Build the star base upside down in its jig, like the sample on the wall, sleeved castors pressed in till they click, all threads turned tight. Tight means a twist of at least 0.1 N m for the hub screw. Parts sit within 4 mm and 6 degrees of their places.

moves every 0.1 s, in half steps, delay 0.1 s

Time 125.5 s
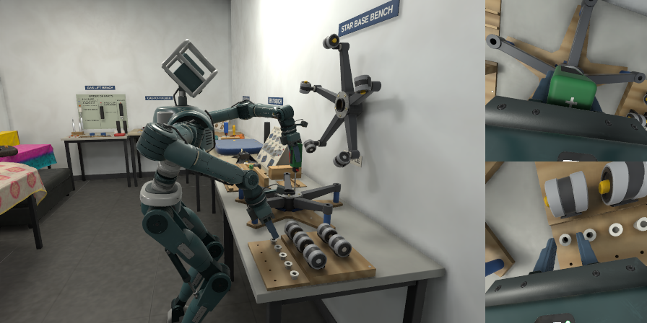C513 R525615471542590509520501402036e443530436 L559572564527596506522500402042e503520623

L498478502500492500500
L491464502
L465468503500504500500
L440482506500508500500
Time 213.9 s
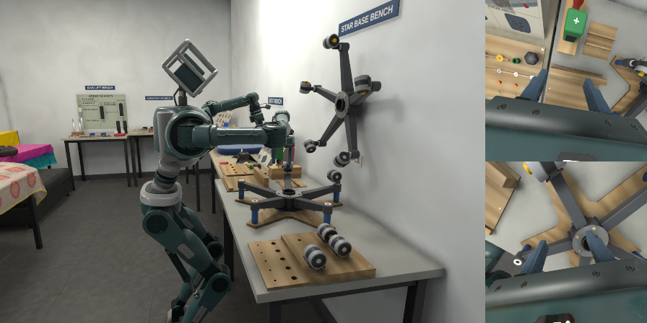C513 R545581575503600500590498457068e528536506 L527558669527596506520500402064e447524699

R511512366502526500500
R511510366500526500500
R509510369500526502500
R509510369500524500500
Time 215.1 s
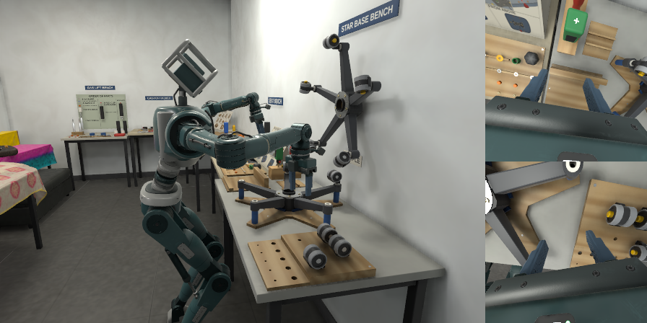C513 R551587492504600502553499415068e491539447 L527558669527596506520500402064e447524699

R508508371500524500500
R509510369500524500500
R508508371500524498500
R508508371500526498500
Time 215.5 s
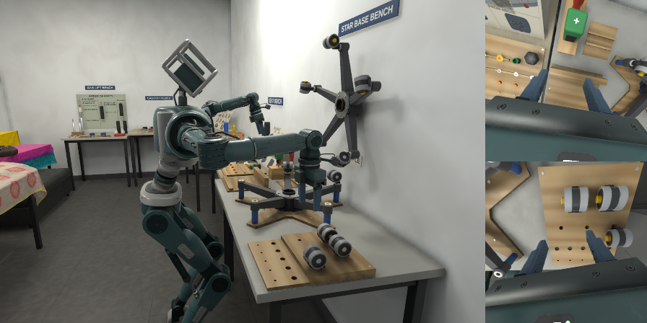C513 R552589464504600502537500407068e479538441 L527558669527596506520500402064e447524699

R509508369500526500500
R509518379500522500500
R508536402498518500500
R506548432498514498500
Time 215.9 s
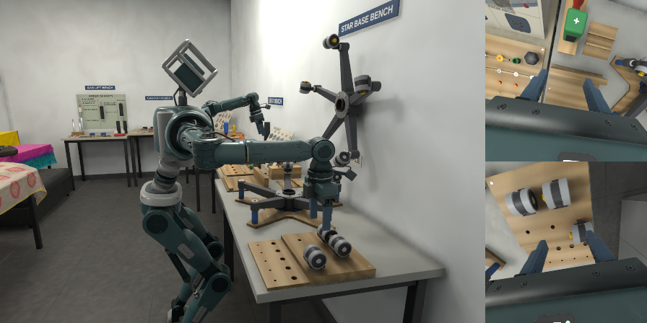C513 R554592438505600502520501402068e476538440 L527558669527596506520500402064e447524699

R503550468
R502540490
R502520500
hold
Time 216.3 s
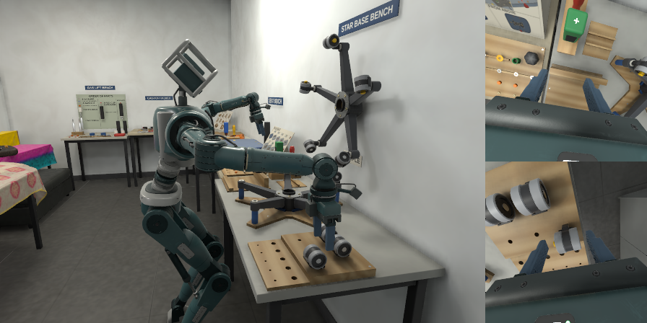C513 R555601431506600501516500401068e477539440 L527558669527596506520500402064e447524699

hold
hold
R500518500500496502500
R500534502500492502500
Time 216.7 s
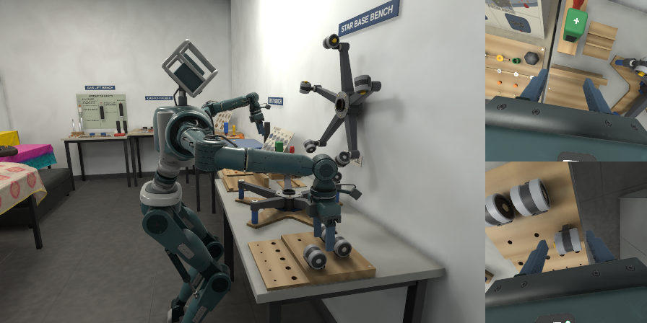C513 R555601431506600501516500401068e477539440 L527558669527596506520500402064e447524699

R502544502
R502544502498496500500
R500542500
R500534500500500500460
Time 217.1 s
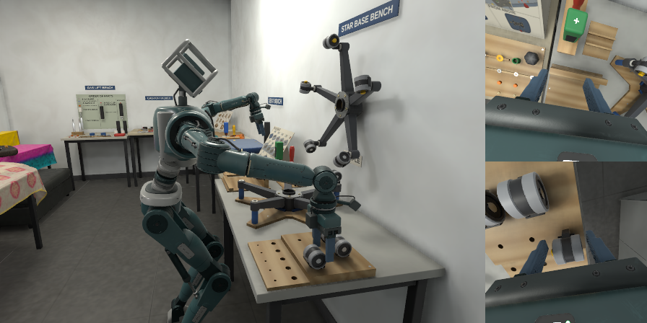C513 R555611431505600500520499402068e479541441 L527558669527596506520500402064e447524699

R500520500500500500460
R500508500500500500460
R500500500500500500460
R498500500500500500490
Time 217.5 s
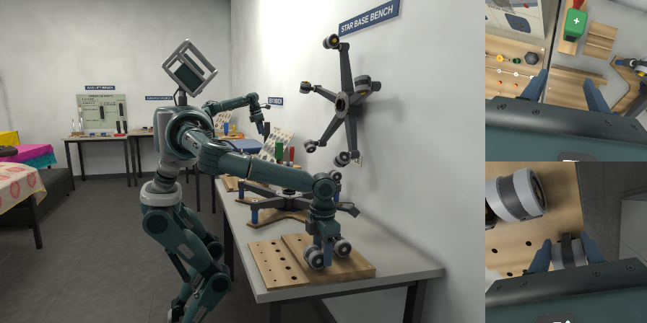C513 R555614431505600500520499402050e480542441 L527558669527596506520500402064e447524699

R500500500500500500490
R498496500500500500490
R498480500
R496460499
R498440500
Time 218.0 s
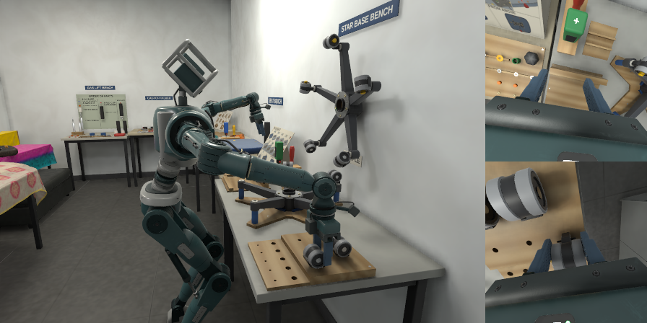C513 R555613431505600500520499402049e479542441 L527558669527596506520500402064e447524699

R498424502
R499406504500498500500
R495398513500494500500
R484412548500478500500
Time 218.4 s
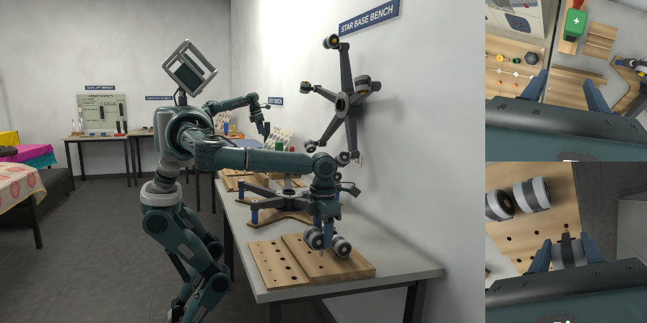C513 R554597431505600500521499402049e477539440 L527558669527596506520500402064e447524699

R469438581500460500500
R459466608500448502500
R453490621500442502500
R449502626500438502500
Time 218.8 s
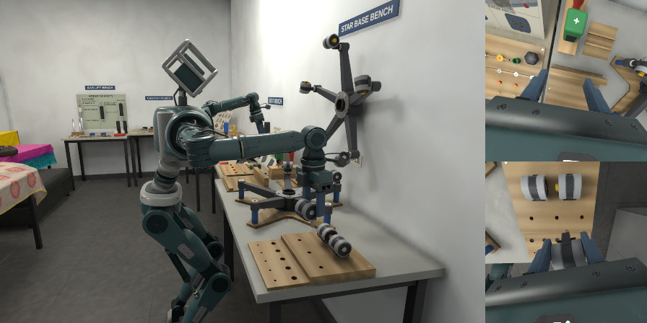C513 R549583447505600501544498410049e472536438 L527558669527596506520500402064e447524699

R449502630502436502500
R449502630501436504500
R449502630499438504500
R449502630500438502500
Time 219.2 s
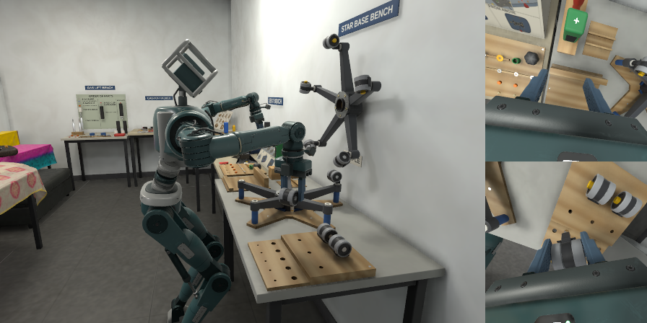C513 R538583473503600502579498439049e470536438 L527558669527596506520500402064e447524699

R451502631502436502500e548504516 Le500500498
R451502631502436502500e565502524
R451500629500438502500e579502533
R447504630500438502500
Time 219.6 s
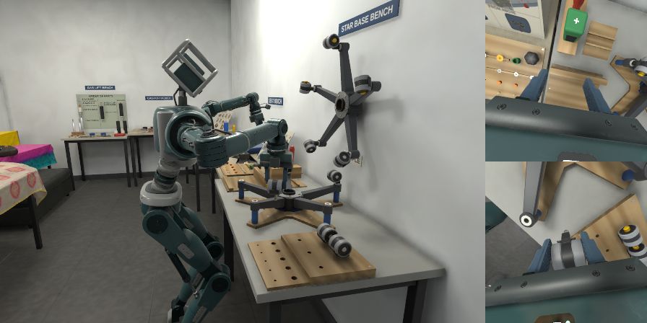C513 R527583500502600502598499481049e480537441 L527558669527596506520500402064e447524699

R449502630500438500500
R449500630500438500500
R451500629500438500500e608502598
R451500627500438500500
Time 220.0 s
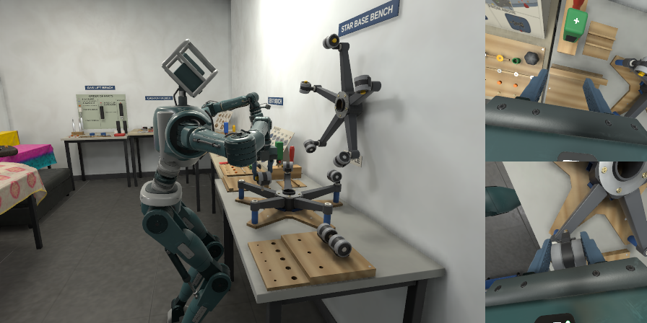C513 R516583527501600501596499526049e501539454 L527558669527596506520500402064e447524699

R449500626500438500500
R447500628500438500500
R449500628500438500500
R452500625500440500500
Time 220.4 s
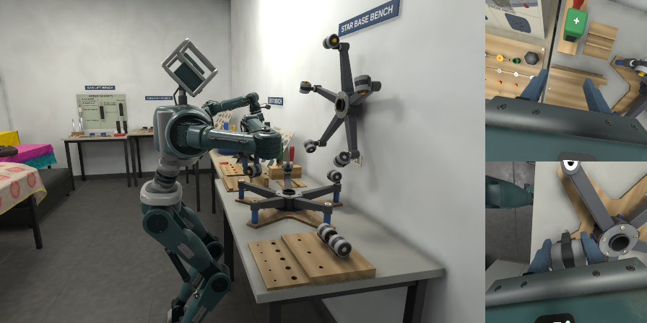C513 R506583554500600501575499567049e521539481 L527558669527596506520500402064e447524699

R456502614500446500500e526490640
R469514579500462500500e511498596
R485524544500480500500
R495520515
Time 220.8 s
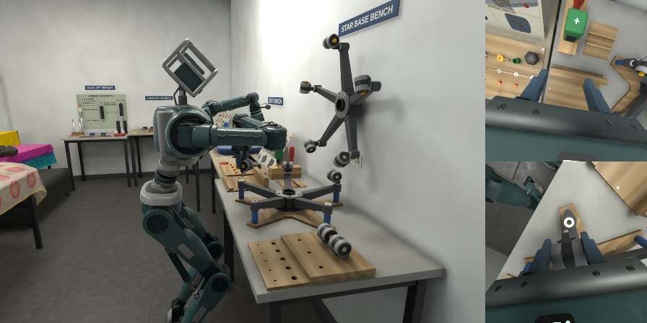C513 R497585577501600499545500590049e528539509 L527558669527596506520500402064e447524699

R499508504502498500500
hold
hold
R500502498
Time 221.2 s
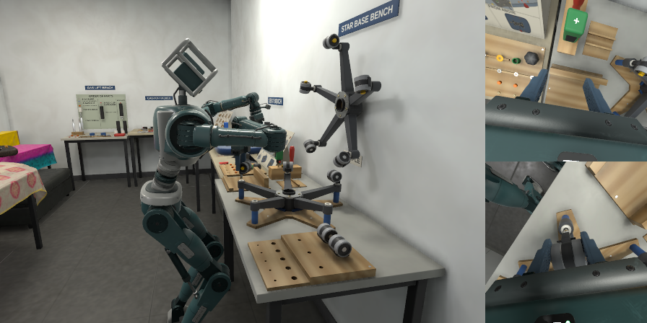C513 R496587579500600500541500591049e528540511 L527558669527596506520500402064e447523699

R500506498498500498500
R500508498
R500508500
R500510500
